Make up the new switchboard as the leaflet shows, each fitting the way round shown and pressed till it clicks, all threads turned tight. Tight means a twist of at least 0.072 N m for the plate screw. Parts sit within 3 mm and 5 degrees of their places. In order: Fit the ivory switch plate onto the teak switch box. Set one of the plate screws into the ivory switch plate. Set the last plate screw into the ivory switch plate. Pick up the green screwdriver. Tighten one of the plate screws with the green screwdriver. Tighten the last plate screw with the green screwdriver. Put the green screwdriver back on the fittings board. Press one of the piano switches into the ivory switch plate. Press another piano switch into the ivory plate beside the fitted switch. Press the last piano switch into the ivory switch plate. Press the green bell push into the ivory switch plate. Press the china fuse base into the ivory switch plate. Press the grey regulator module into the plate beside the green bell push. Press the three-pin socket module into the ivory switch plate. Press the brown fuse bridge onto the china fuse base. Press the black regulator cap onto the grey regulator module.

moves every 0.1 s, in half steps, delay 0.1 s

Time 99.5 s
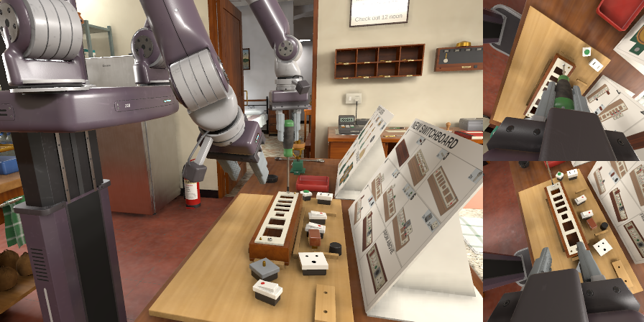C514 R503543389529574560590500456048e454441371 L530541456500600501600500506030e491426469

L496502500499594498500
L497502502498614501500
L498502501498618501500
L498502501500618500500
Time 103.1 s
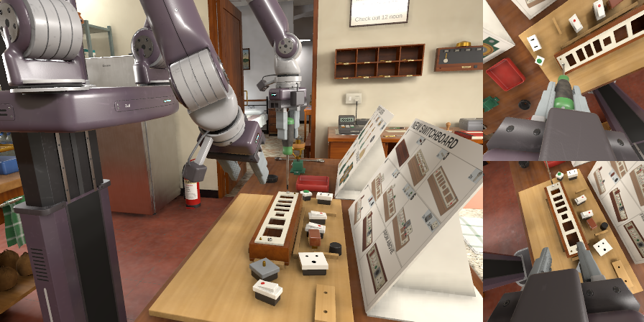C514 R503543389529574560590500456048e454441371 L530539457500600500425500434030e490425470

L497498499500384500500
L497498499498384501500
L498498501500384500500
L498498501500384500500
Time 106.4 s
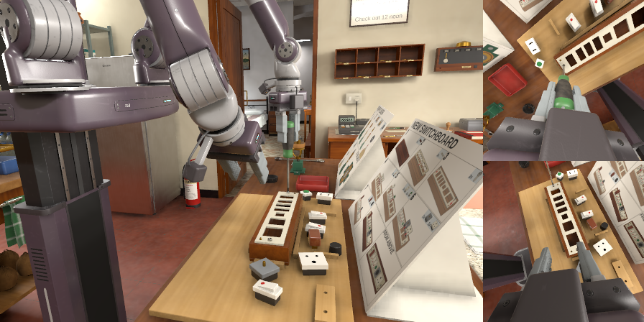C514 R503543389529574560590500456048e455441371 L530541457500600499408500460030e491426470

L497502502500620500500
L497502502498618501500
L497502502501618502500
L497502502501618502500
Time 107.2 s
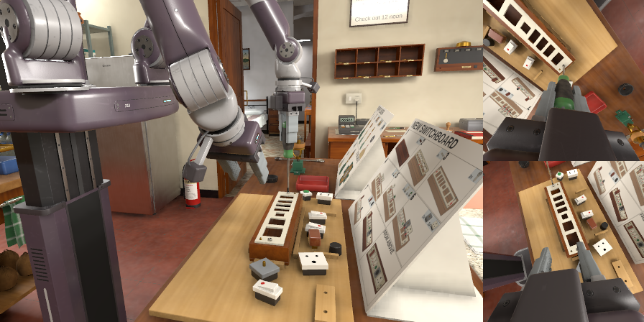C514 R503543389529574560590500456048e454441371 L530541457499600500490500599030e491427470

L497484502500502500500
L498484501500444500500
L498492501500404500500
L498496501501388502500
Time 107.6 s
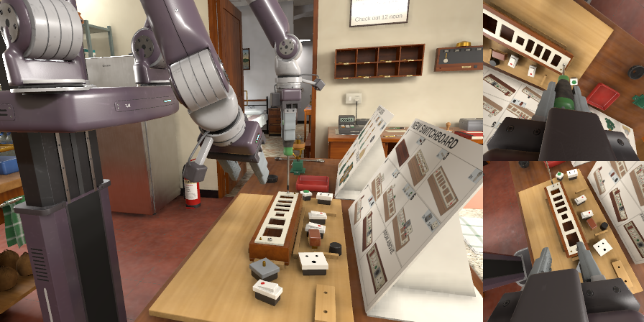C514 R503543389529574560590500457048e454441371 L530539457499600500478500597030e490425470

L498498501500386500500
L497498499500386500500
L496498500500386500500
L498498501500384500500
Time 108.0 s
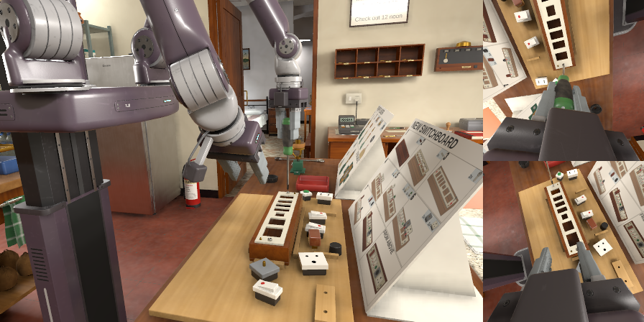C514 R503543389529574560590500456048e454441371 L530539457499600499411500546030e490425470

L498498501500384500500
L498498501500384500500
L498498501500386500500
L497498499500386500500
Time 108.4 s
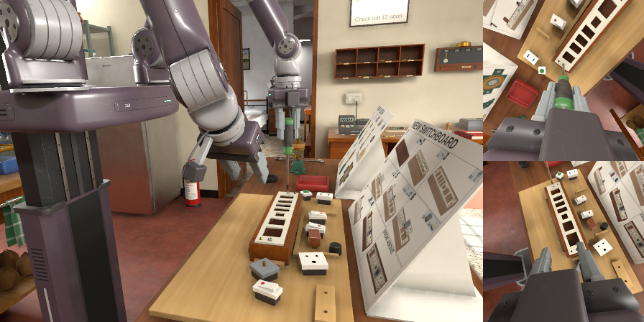C514 R503543389529574560590500456048e454441371 L530539457500600499404500472030e490425470

L497498499500384500500
L498498501500384500500
L498498501500384500500
L500498500499384498500
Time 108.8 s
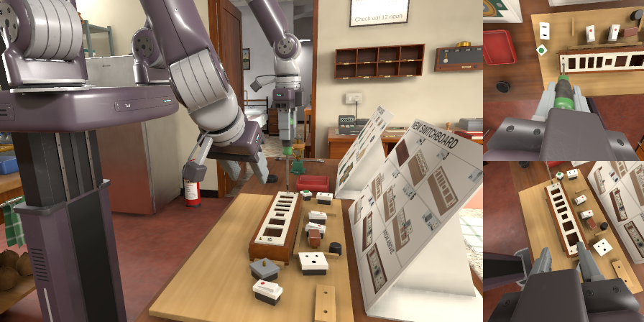C514 R503543389529574560590500456048e454441371 L530539457500600500470500405030e490425470

L500498500499384498500
L498498501500384500500
L498498501500384500500
L498498501499386498500
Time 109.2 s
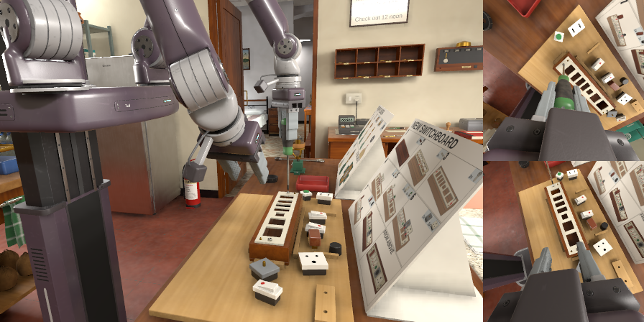C514 R503543389529574560590500456048e454441371 L530539457500600501545500411030e490425470

L498498501499386498500
L498496501500384500500
L498496501500392500500
L498498501500432500500
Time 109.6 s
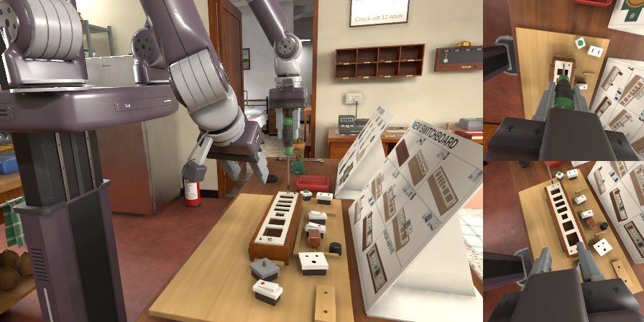C514 R503543389529574560590500456048e454441371 L530539456500600501599500487030e490425470

hold
hold
L498498501499500498500
hold
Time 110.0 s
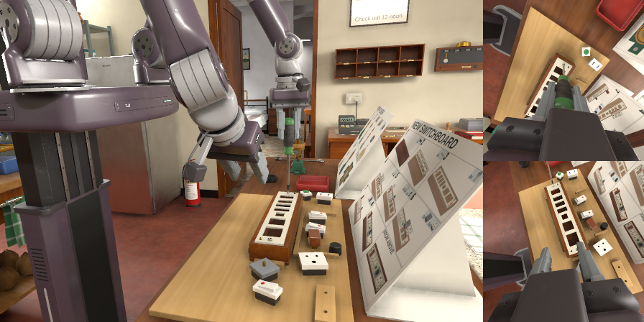C514 R503543389529574560590500456048e454441371 L530539456500600501600500506030e490425470

hold
L496504500
L496510500
L497512502
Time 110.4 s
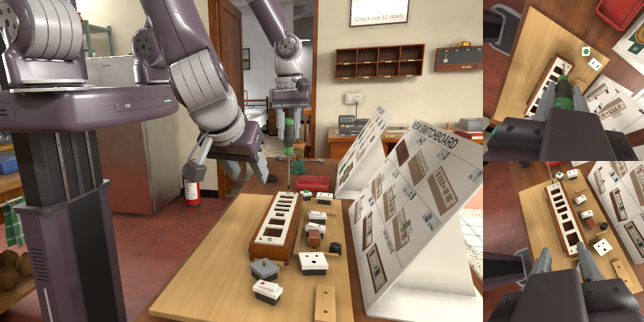C514 R503543389529574560590500456048e454441371 L530540456500600501600500506030e490426470

L498510501500508500500
L497504499500548500500
L496502500500592500500
L497502502498614501500
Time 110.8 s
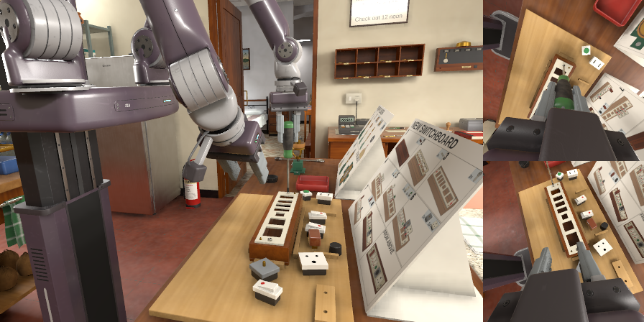C514 R503543389529574560590500456048e455441371 L530541456500600501598500482030e491427469

L498502501498618501500
L498502501500618500500
L496502500500620500500
L496502500500620500500
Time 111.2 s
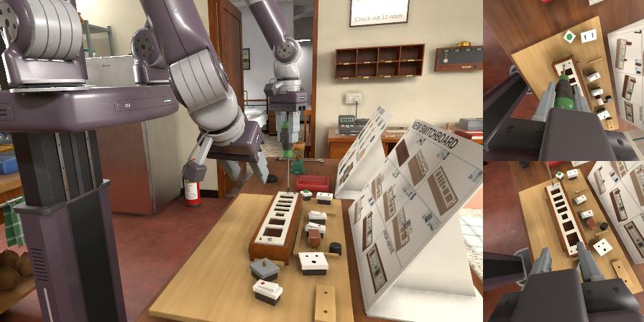C514 R503543389529574560590500457048e455441371 L530541457501600500558500419030e491426470

L497502499500618500500
L498502501498618501500
L498502501498620501500
L497502499500620500500
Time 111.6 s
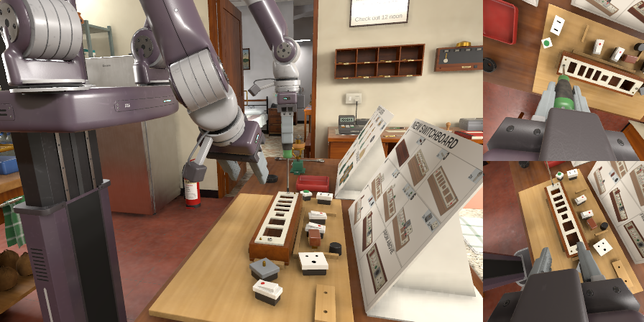C514 R503543389529574560590500456048e455441371 L530542457501600500463500407030e491426470

L496502500500618500500
L496502500500618500500
L496502500499618503500
L497502499499620503500
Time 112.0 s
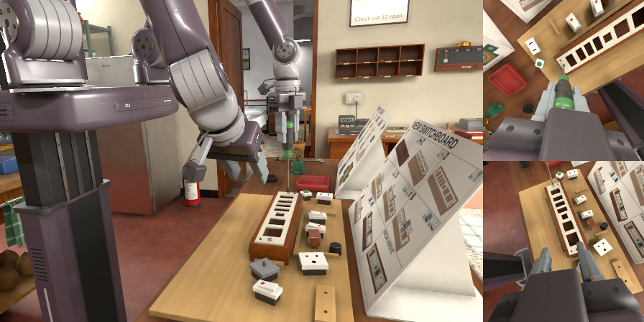C514 R503543389529574560590500456048e455441371 L529542457501600499408501460030e491426470

L496502500499620503500
L496502500500618500500
L494502501500618500500
L497502502501618502500
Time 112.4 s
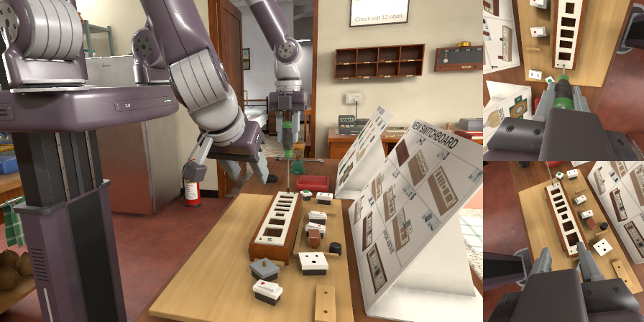C514 R503543389529574560590500456048e454441371 L530542457500600500417500555030e491427470

L497502502499618503500
L497502502499620503500
L497502502500612500500
L495502503500570500500
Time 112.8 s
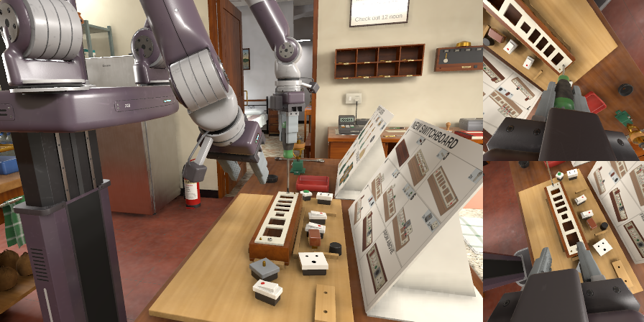C514 R503543389529574560590500456048e454441371 L530542457499600500490500600030e491427470

hold
L497502502501504502500
hold
hold
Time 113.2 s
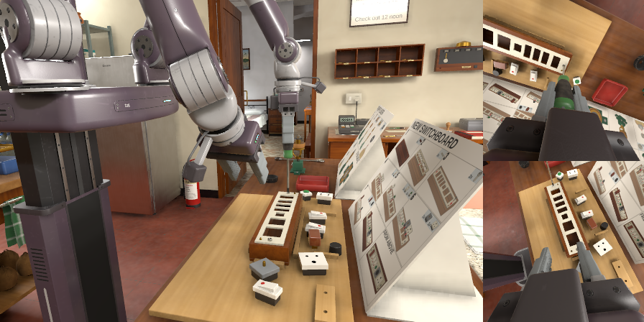C514 R503543389529574560590500456048e454441371 L530542457500600500510500599030e491427470

L497494502500492500500
L497486502500476500500
L497486502501440502500
L497492502501404502500
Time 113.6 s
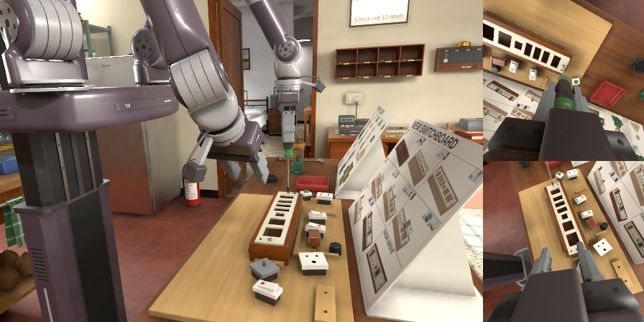C514 R503543389529574560590500457048e454441371 L530540457499600500496500600030e490426470

L498496501500388500500
L498498501500386500500
L497500499500386500500
L497498499500384500500
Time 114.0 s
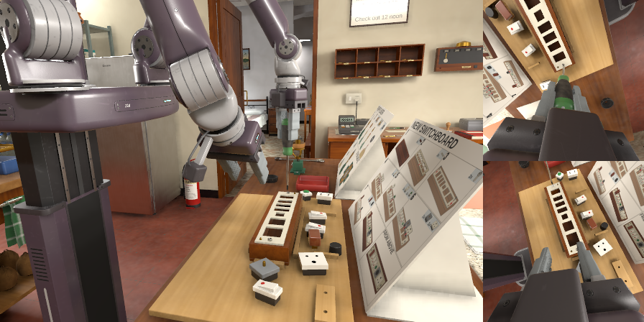C514 R503543389529574560590500456048e454441371 L529540457499600500431500572030e490425470

L497498502500384500500
L498498501500384500500
L498498501500386500500
L498498501500386500500
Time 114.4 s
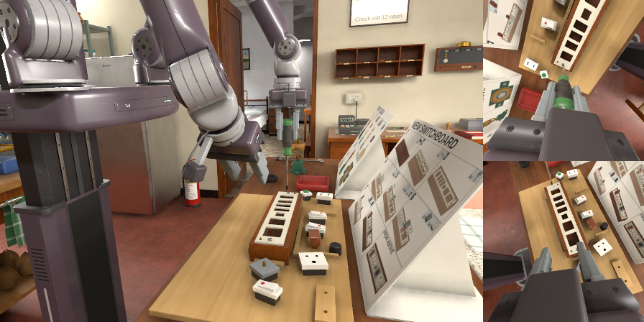C514 R503543389529574560590500456048e454441371 L529540457500600499400499493030e490425470

L498498501500384500500
L497498499500384500500
L497498499500384500500
L498496501499384498500
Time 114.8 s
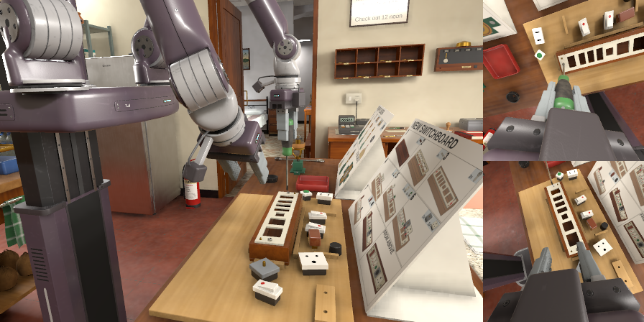C514 R503543389529574560590500456048e454441371 L529540457500600500450500413030e490425470

L500496500499384498500
L498498501500384500500
L498498501500386500500
L498498501500386500500
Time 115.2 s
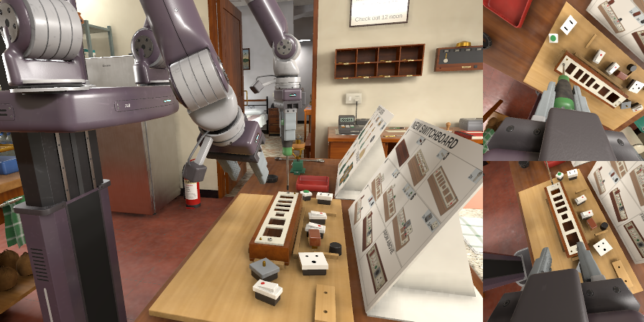C514 R503543389529574560590500456048e454441371 L529540457501600500524500403030e490425470

L498498501500384500500
L500498500499384498500
L500498500499384498500
L498498501500392500500
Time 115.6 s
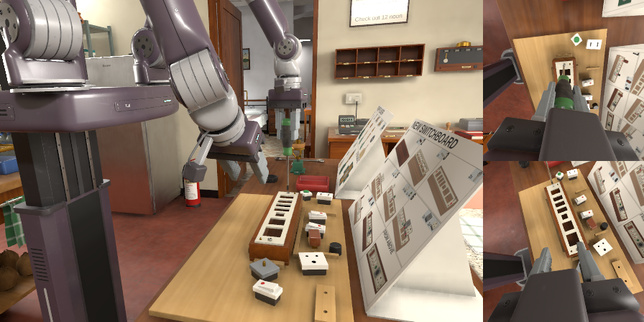C514 R503543389529574560590500456048e454441371 L530540457500600501594500466030e490425470

L498498501500434500500
L498498501500476500500
hold
hold
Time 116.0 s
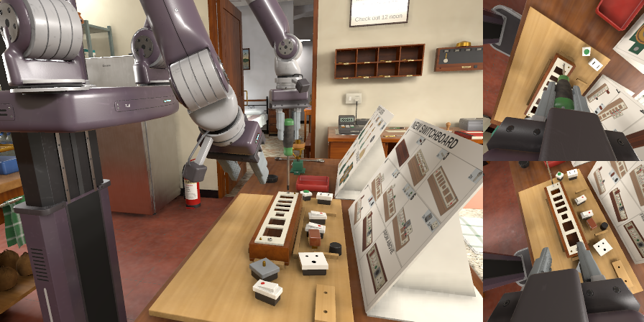C514 R503543389529574560590500456048e454441371 L530540456500600501600500507030e490426470

L497504499
L497508499
L498510501
L498508501499508498500
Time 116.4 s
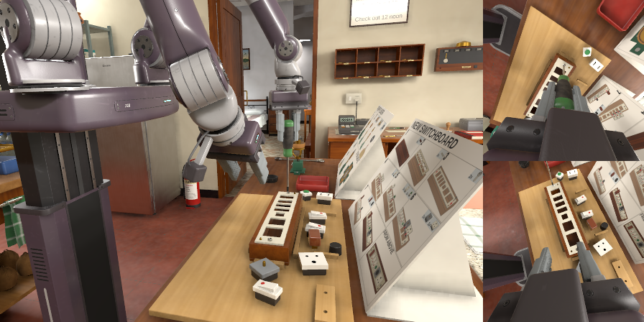C514 R503543389529574560590500456048e454441371 L530541456500600501600500507030e491427469

L497506499498550501500
L497504499500594500500
L498504501498614501500
L498504501498618501500
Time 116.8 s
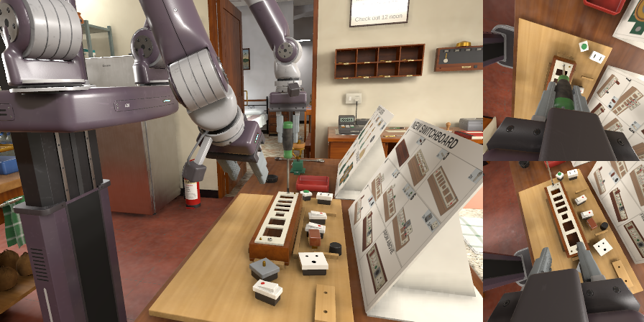C514 R503543389529574560590500456048e455441371 L529542456501600501592500461030e491427469

L498504501498620501500
L496504500500622500500
L496504500500622500500
L496504500498614501500
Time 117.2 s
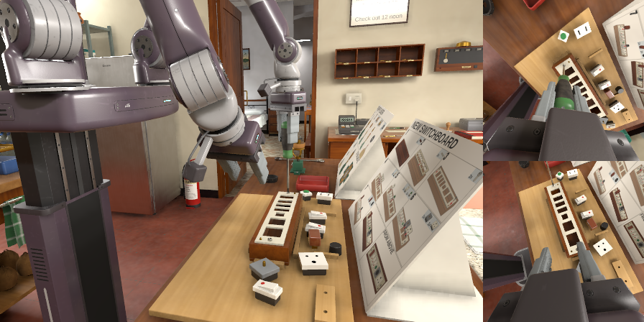C514 R503543389529574560590500457048e455441371 L530542457501600501539500408030e491427469

L498504501498574501500
hold
hold
hold
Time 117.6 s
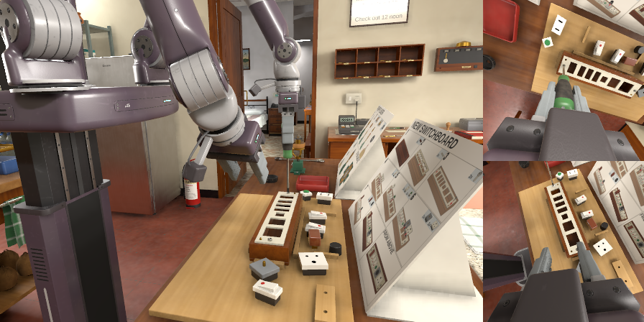C514 R503543389529574560590500456048e455441371 L530542457501600500488500401030e491427470

L496502500498496501500
L496498500498488501500
L496490500498488501500
L497480499498496501500
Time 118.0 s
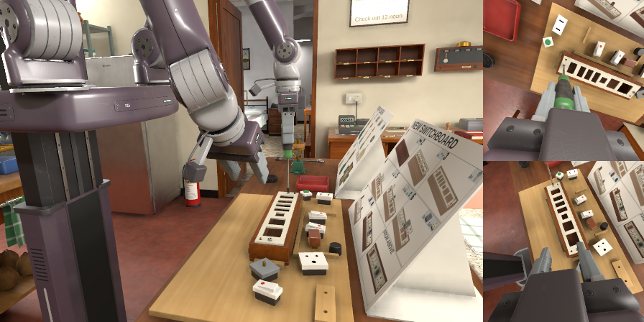C514 R503543389529574560590500456048e455441371 L530542457501600500492500400030e491426470

L496464498498504501500
L494454494497506502500
L486462471489508504500
L478480448480510509500
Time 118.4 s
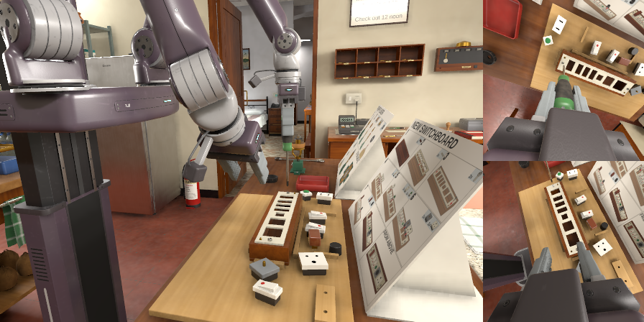C514 R503543389529574560590500456048e454441371 L529535456500600499491499400030e488422471

L474496434475510512500
L473504428472510511500
L471510429472510511500
L471512429470508512500
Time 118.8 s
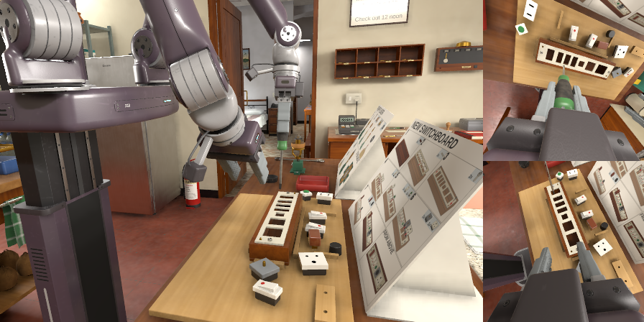C514 R503543389529574560590500456048e454441371 L523534441490598480484479404030e488423468

L470514427470508512500
L470514427471508510500
L470516427470508508500
L468520428469508511500
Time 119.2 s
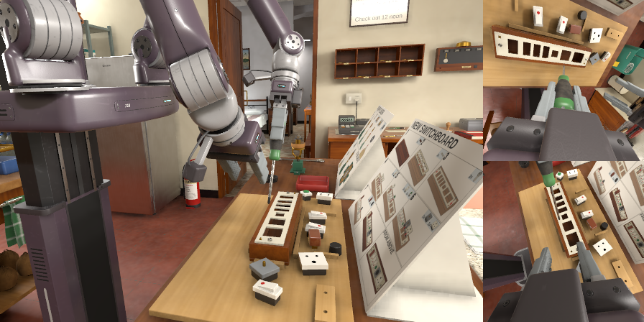C514 R503543389529574560590500456048e454441371 L518536427482591464482461410030e489428465

L470522427471508510500
L469522425470506508500
L468524428470506508500
L472528435474506508500
